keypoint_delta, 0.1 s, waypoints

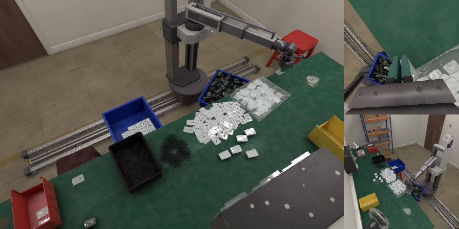R 777 1081 1146, 20 98 3, 17 0 -99, 5. Base. Camera 1917, -2 82 58, 100 3 0

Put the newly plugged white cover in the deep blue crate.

R500500499500500497499500505 B491413520
